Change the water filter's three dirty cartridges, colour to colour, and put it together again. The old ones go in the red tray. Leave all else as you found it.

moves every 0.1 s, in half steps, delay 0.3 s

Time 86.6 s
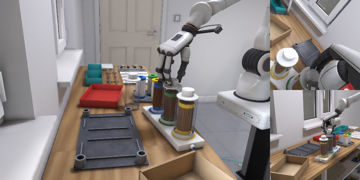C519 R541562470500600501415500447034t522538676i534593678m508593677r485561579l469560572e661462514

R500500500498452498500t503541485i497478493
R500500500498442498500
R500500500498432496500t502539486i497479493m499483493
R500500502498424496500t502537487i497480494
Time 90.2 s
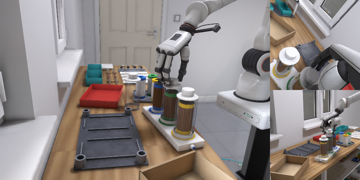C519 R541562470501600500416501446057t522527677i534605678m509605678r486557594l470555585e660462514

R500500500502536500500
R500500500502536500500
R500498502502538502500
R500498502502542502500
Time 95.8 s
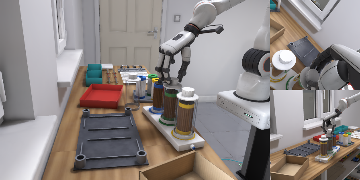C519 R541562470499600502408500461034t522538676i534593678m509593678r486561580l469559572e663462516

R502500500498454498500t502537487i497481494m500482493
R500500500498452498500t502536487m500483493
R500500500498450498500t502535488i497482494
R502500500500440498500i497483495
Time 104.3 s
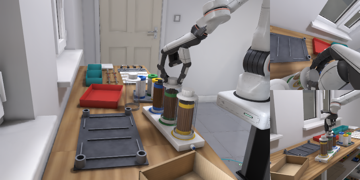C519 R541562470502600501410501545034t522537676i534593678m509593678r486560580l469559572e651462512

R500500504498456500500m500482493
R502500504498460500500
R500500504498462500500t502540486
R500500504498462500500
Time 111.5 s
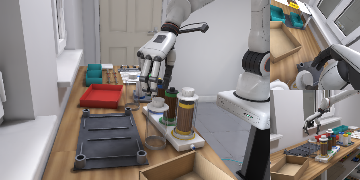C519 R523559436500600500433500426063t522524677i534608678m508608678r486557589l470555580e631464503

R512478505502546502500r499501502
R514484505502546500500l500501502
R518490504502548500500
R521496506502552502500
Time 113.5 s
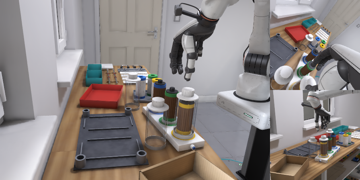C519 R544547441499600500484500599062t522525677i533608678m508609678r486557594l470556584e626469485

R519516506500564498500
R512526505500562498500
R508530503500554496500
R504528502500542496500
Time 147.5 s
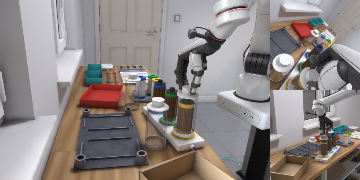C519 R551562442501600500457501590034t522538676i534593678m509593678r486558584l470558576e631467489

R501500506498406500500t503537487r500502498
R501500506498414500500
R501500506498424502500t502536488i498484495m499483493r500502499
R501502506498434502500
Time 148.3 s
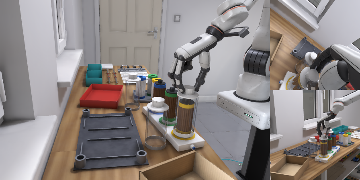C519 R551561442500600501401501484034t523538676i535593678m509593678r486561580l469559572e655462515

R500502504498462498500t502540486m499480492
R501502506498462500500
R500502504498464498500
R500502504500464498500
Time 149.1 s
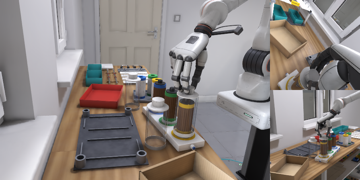C519 R551561443499600502427501432034t522538676i535593678m508593678r486561580l469559572e657462515

R500500502498452498500
R500500502500448496500t502540486m499480492
R500498502500438496500
R500498502500428496500
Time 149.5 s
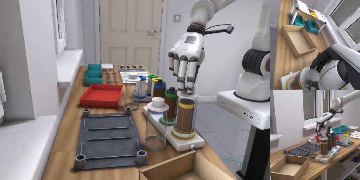C519 R550561443498600501453500411034t522538676i535593678m509593678r486561580l469559572e653462513

R500498502500418498500t502538486
R500498502500410496500t502537487i497482494m499481492
R500498502500404496500
R498498502500406496500
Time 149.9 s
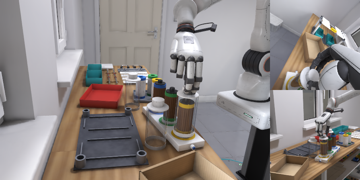C519 R550561443498600501501501400034t522538676i535593678m509593678r486561580l469559572e641462508

R498498502502416496500
R500496502502432496500
R502492500502458496500
R500488500502484498500
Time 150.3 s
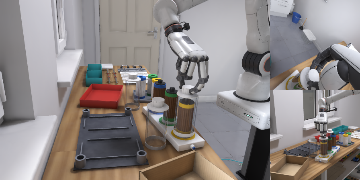C519 R550561443497600499566501424034t521538676i535593677m509593678r486561580l469559572e621467501

R502488500
R502494502
Rt504537487i496483495
R500494502
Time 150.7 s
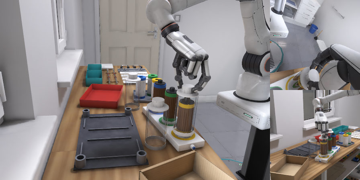C519 R550560443498600499583501445034t521538676i535593677m509594678r486561580l469559572e614471496

hold
R502494502
R502478502500508500500
R502454502500518500500
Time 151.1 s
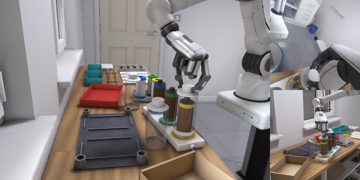C519 R550560443499600500583501444034t521538676i533593678m509594678r486561580l469559572e613472496

R502426502500530500500
R502410502500536500500
R502398502500540500500
R500396504500544500500
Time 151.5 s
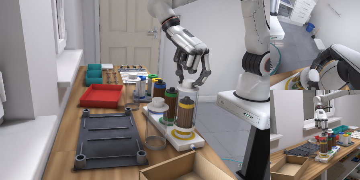C519 R550554443499600500578501437034t521538676i533593678m509594678r486561580l469559572e615470497

R500392502500544500500
R500394500500544500500
R490410479500550502500
R474436454500554502500
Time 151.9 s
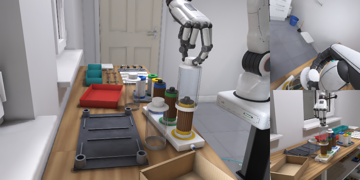C519 R550532443500600500554501416034t521538676i533593678m509594678r486561580l469559572e624466502

R460468429498554502500
R450494416498552502500
R446510410498550502500
R448516410498548504500
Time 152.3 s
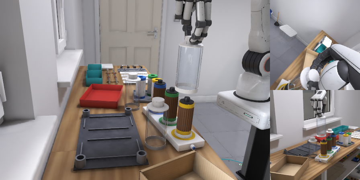C519 R546515436500600501518501402034t521538676i533593678m509594678r486561580l469559572e630464504

R453534420498544504500
R460556431498538504500
R472580454497526506500
R486596473497514506500
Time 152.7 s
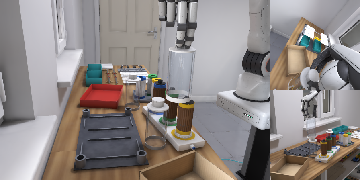C519 R536517419501600502485502401034t521538676i533593678m509594678r486561580l469559572e626466499

R495602492498506504500
R500606500
R502610504
R502608504
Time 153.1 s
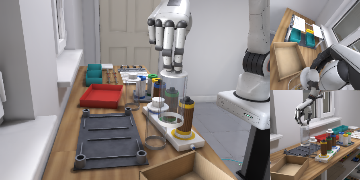C519 R529535408501600501464501407034t521538676i533593678m509594678r486561580l469559572e624468495

R502600504
R502588504
R502570504
R502550502
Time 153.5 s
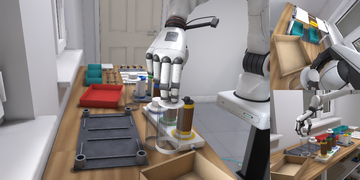C519 R529558407500600501464501407034t521538676i533593678m509594678r486561580l469559572e622469494

R502526502
hold
Rt506542485i498480494m499479492
Rt506543484m499479491
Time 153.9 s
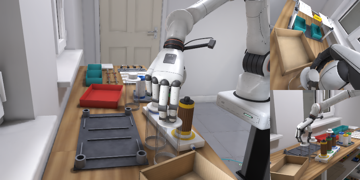C519 R529572407500600501464501407034t521538676i533593678m509593678r486561580l469559572e618470491

R504508502t505537488i498482495m499482493
R502504502t501516496i498493498m500492497
R502500504502500500500t499500500i499500500m501500500
Rt500499500i499501500m500501500
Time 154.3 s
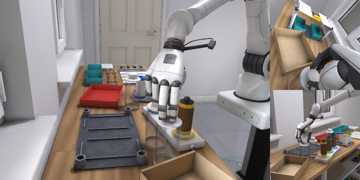C519 R529572408499600501464500407034t522538676i534593678m508593678r486561580l469559572e618470491

R502500502t500499500i500502500m500502500
Rt500499500i500502500m500502500
R502496502t500497500i500505500m500505500r500500501l500500501
R500478504t500491500i500510500m500510500r500500504l501497504
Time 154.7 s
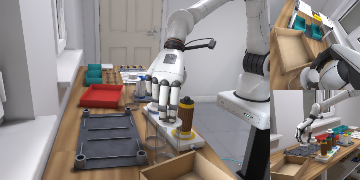C519 R529572408499600501464501407038t521535676i534595678m508595678r486561580l469559572e618470491

R503454506498500500500t500486500i500515500m500514500r500497508l501497508
R512442521t500487500i500513500m500513500r500498505l500499505
R526446544500502500500t500493500r500497507l500499503
R540464567500504500500r500497505l500500502
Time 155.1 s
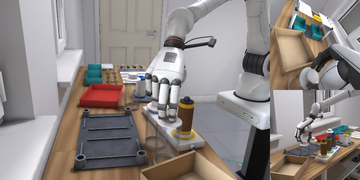C519 R529569408499600502464501407053t521529677i534603678m509603678r486561583l469557575e619470492

R551484582500504498500r500498505l501500502
R556498589500506498500r500500503l501500502
R556500591502506498500l501500502
R554504588502504498500l500500503
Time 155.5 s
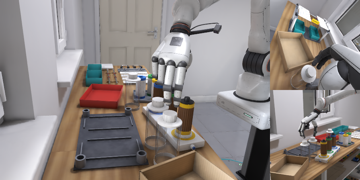C519 R535560418499600500462500407073t521519676i534613678m509613678r486557591l469556581e628466498

R549512580502504498500l500500502
R535528557
R521538532
R507532513504500498500
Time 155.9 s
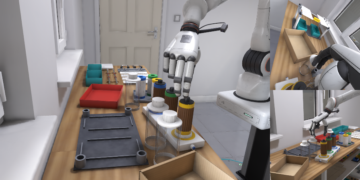C519 R547560437499600499458499409073t521519677i534613678m509613678r486557593l469556584e644462508

hold
hold
hold
hold
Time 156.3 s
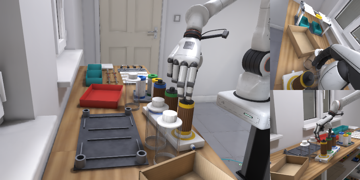C519 R550566443499600500458500409073t521519677i534613678m509613678r486557593l469556584e649462511

hold
hold
R500500500
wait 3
R502524502498500500500
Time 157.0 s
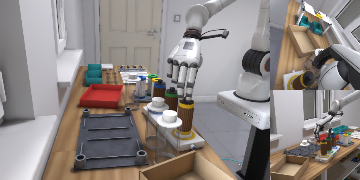C519 R550566443500600501458501409073t521519677i534613678m509613678r486557593l469556584e648462511

R500548502
R500556502498500500500
R500546502
R502526502
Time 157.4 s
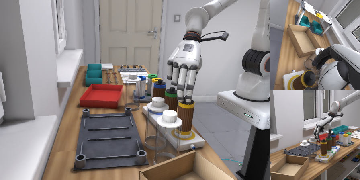C519 R551570443500600501458500409073t521519677i534613678m509614678r486557593l469556584e647462510

hold
hold
R500498502
Rt500503500i500497500m500497500
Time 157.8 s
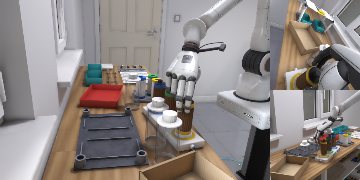C519 R550578443500600500458500409073t521519677i534613678m509614678r486557593l469556584e643462508

Rt500509500i500492500m500492500
R500500500500498500500t500512500i500488500m500488500
Rt500511500i500488500m500488500
R502498502t500504500i500488500m500488500
Rt501503499i500499500m500499499
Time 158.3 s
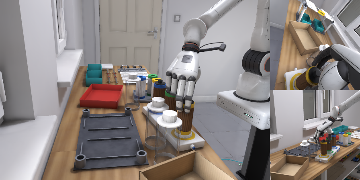C519 R550578443500600500458500409066t521523677i534610678m509610678r486557593l469556584e643462509

Rt502517496i499496498m500496497r500501497l501500498
R500500502500502500500t503530493i498492497m500491496r500500496l501501496
Rt502530493i498487497m500487496r500500496
Rt502529493i498483497m500484496r500500496l501501496
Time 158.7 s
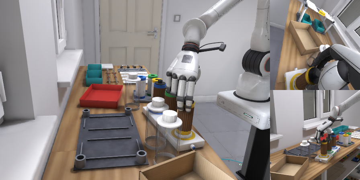C519 R550578443500600500458500409051t521527677i534599678m509599679r486557593l469556584e643462508

R500494500t502529493r500500496l501501497
R500476502r500501496l500501497
R500454502m500485495r499501496l500501497
R502430502
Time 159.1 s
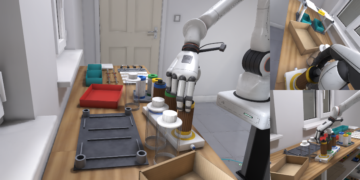C519 R550578443500600500458500409048t522532676i534601678m509601678r486557588l470557580e643462508

R500412500r500501496l500501497
R500400502
R500392502r500501497l500501497
R500390502502502498500r499502498
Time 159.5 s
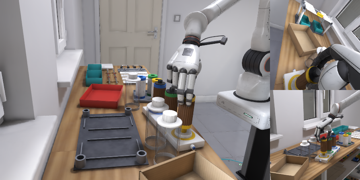C519 R550570443499600500458499409048t521531676i534601678m509600678r486558584l470558576e647462510

R497392506
R480408528500506498500
R460430552500510498500
R444460571500514498500
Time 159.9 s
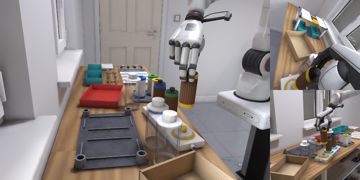C519 R550548443499600500457500410048t521531676i534601678m509600678r486559580l469560572e654462513

R437486582500516500500
R434500588500518500500
R435502586502518500500
R435502586502518500500
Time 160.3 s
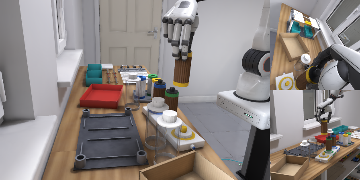C519 R545533450500600500452500412048t521531676i534601678m509600678r486560579l469560572e654462513

R435502586502516502500
R435502586502516502500
R435502586502518502500
R434502588502518502500
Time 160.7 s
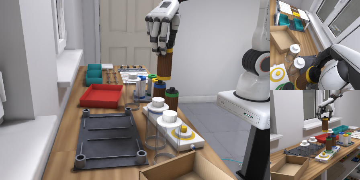C519 R529532471501600499440500420048t521531676i534601678m509600678r486560579l469560572e647462511

R433500586502518502500
R435500586502518502500
R437502586502518502500
R435502586502518502500
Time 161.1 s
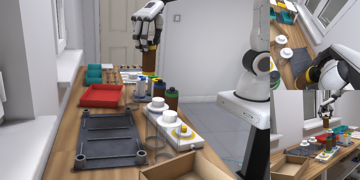C519 R514533490500600499430500428048t521531676i534601678m509600678r486560579l469560572e637463513

R435500586502518502500
R435500586502518502500
R435500584500518502500
R435502584500518502500
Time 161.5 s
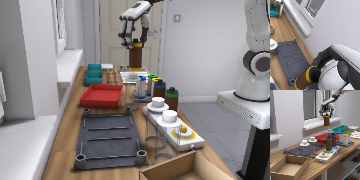C519 R500534508501600499421500438048t521531676i534601678m509600678r486560579l469560572e625466516

R435502586502518502500
R435500586502518502500
R437500582502516504500
R444500575502516504500
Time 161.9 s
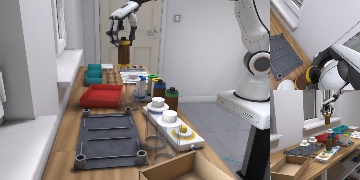C519 R486534527501600499414500449048t521531676i534601678m509600678r486560579l469560572e611472523

R453500562502514502500
R473498535
hold
hold
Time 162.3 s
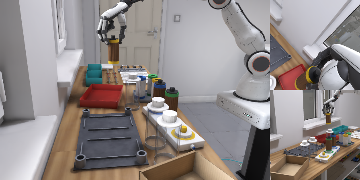C519 R472535545501600499408501461048t521531676i534601678m509600678r486560579l469560572e598482530

hold
R502496498500500502500
hold
R504514500
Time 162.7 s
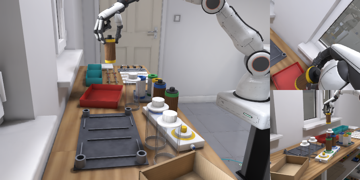C519 R469535549501600500407501463048t521531676i534601678m509600678r486560579l469560572e594486533

R508548499
R510578499
R510592499500500502500
R508596499
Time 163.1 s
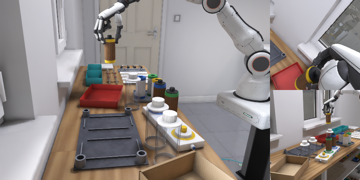C519 R469536549500600500407500463048t521531676i534601678m509600678r486560579l469560572e595485532

R506600497
R504598498
R504598500
R504594500
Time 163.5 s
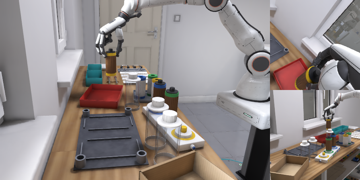C519 R470556549500600500407500463048t521531676i534601678m509600678r486560579l469560572e597483532

R502584500
R502566498
R502546498
R502526498
